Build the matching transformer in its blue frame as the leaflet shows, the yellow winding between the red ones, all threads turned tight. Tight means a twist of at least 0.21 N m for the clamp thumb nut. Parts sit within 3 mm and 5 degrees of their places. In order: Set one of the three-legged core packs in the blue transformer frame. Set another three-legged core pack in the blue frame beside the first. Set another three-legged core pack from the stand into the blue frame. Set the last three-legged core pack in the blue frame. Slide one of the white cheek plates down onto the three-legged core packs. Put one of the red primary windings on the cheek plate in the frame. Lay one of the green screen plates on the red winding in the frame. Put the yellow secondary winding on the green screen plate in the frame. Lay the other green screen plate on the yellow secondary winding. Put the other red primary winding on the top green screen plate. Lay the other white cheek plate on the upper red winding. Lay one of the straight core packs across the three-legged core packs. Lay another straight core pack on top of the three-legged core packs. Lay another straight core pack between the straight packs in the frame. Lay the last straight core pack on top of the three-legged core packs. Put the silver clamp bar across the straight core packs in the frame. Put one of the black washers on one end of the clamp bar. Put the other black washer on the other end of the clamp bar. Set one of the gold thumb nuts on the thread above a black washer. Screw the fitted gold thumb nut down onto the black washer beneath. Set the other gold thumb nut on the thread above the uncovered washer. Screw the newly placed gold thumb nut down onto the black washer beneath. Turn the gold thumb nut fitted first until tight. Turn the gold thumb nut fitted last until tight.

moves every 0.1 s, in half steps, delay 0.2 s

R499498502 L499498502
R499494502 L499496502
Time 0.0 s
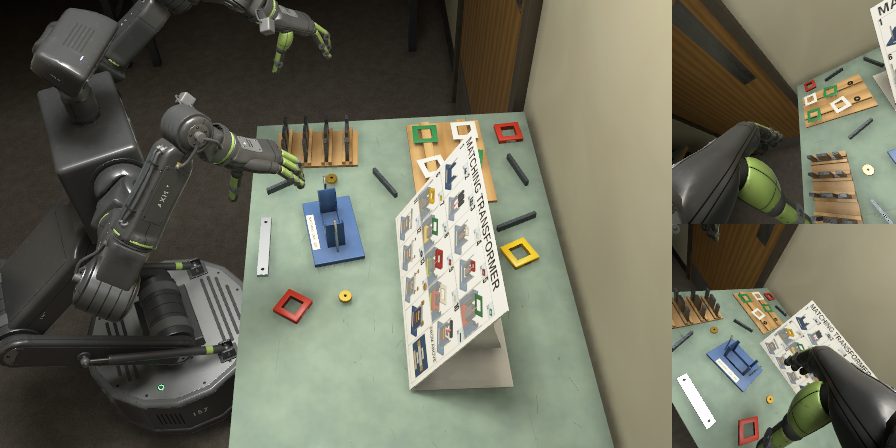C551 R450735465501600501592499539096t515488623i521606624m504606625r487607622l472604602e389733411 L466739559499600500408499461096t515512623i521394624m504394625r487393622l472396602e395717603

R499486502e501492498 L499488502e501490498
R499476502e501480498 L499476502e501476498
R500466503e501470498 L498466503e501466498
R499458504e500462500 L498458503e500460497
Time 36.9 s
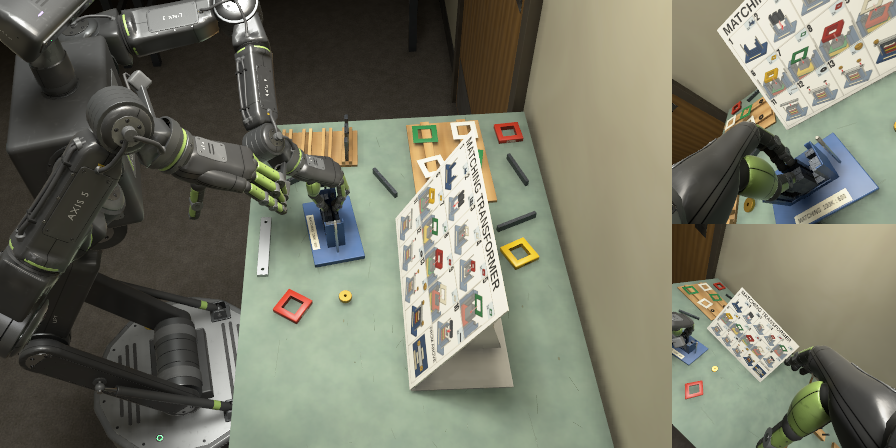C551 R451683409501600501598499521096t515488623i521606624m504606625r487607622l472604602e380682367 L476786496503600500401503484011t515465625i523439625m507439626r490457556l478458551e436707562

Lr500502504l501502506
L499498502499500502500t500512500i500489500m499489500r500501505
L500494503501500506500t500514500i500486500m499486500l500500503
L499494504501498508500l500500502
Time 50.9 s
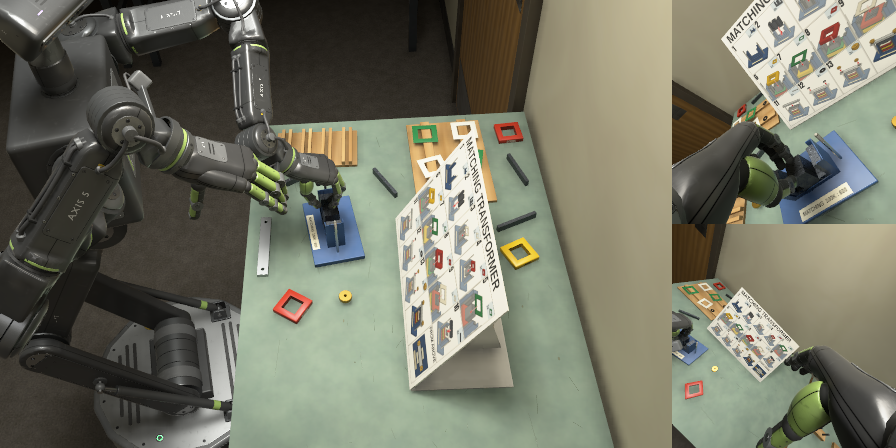C551 R451684409501600501598499521096t515488623i521606624m504606625r487607622l472604602e381682367 L474781496505600505401505485014t515468624i524439625m507438625r490459564l478460558e435701560

L595498550t500522500i500478500m500478500r500501501e496508525
L597500554497504500500l500501501e498512519
L595498558
L589498558498504499500
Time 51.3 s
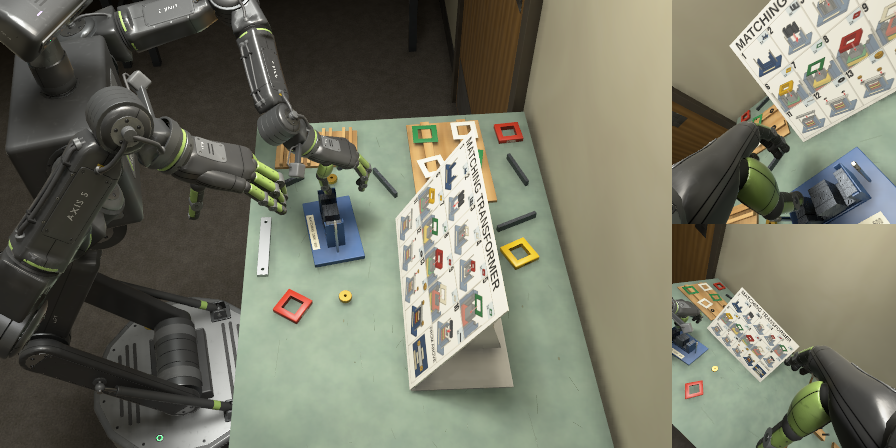C551 R451683410501600501598499521096t515488623i521606624m504606625r487607622l472604602e381682367 L490778504503600505401504487065t515493624i524413625m507414625r490460566l479460559e434702565

L583498566497506500500
L576496579
L566498588498504499500e496518522
L558498592498504499500e493512522
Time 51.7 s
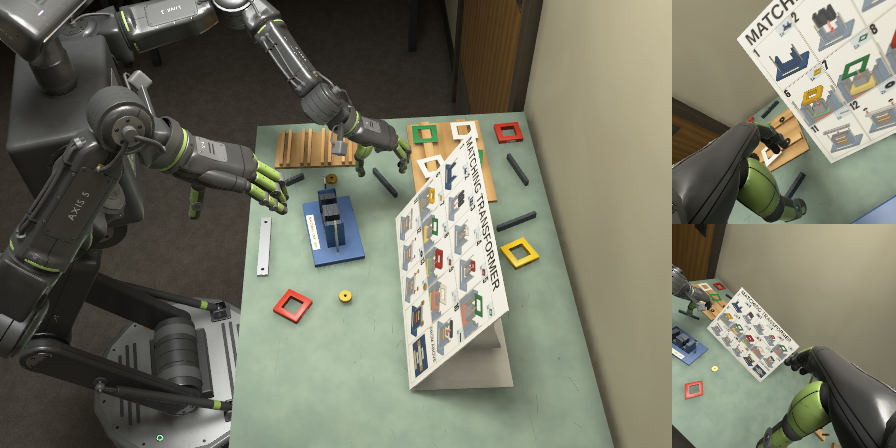C551 R451684409501600501598499521096t515488623i521606624m504606625r487607622l472604602e380682367 L509778518503600503401503490071t515496624i524411625m507410625r490460566l478461559e434706569

L547498597497506500500
L538500602
L534508604500504500500
L530520599500504500500
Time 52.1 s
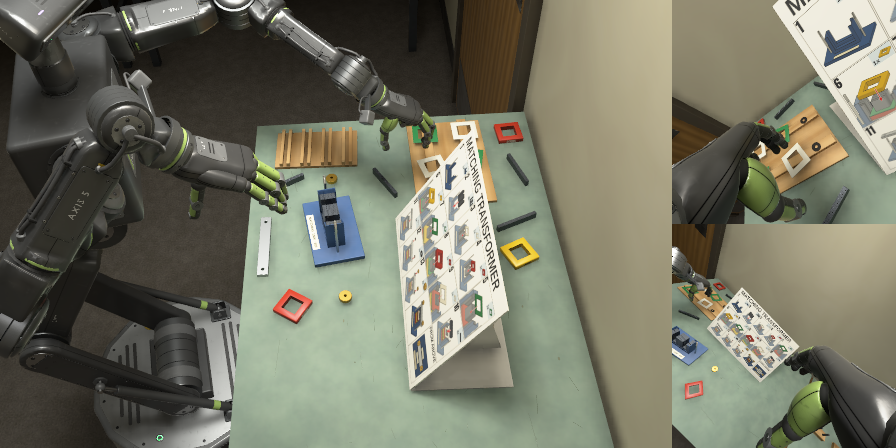C551 R451683410501600501598499521096t515488623i521606624m504606625r487607622l472604602e380682367 L521779537502600502400502494071t515496624i524411625m507410625r490460566l478461559e432710575

L525544585498504499500
L518562565498504499500
L509548535
hold
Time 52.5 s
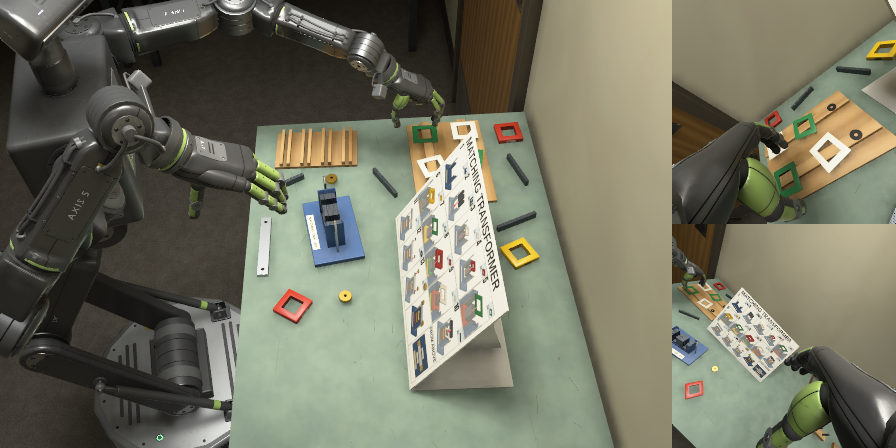C551 R451683410501600501598499521096t515488623i521606624m504606625r487607622l472604602e381682367 L528786557502600501400502496071t515496624i524411625m507410625r490460566l478461559e431720576

L497496500
hold
L496498502500500500500 B501500500
B507501500
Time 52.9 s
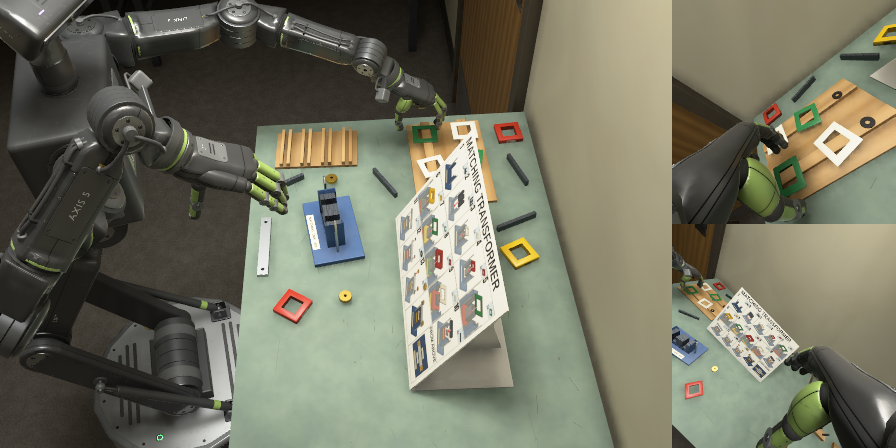C551 R451684409501600501598499521096t515488623i521606624m504606625r487607622l472604602e381683367 L529790559502600501400502497071t515496624i524411625m507410625r490460566l478461559e431722576

B519502500
B532503499
B541505499
B546506499
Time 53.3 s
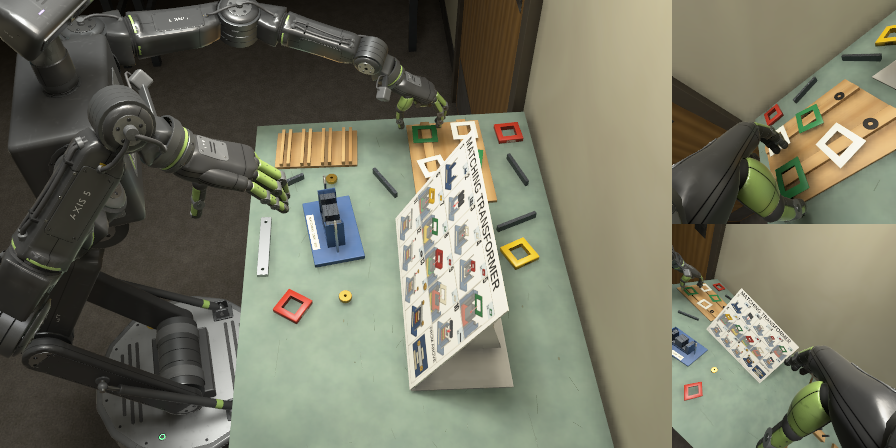C551 R454683411501600501598499521096t515488623i521606624m504606625r487607622l472604602e387682370 L532789560502600501400502497071t515496624i524411625m507410625r490460566l478461559e438723578

B546506499
L498496503 B541504499
B532503500
B520502500
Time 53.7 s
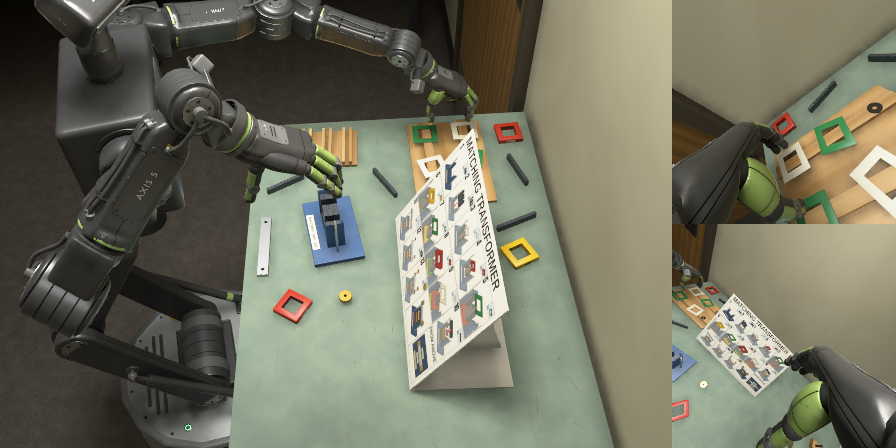C551 R475684418500600501598500521096t515488623i521606624m504606625r487607622l472604602e405682376 L553791567501600500400501497071t515496624i524411625m507410625r490460566l478461559e457723584

hold
hold
hold
hold
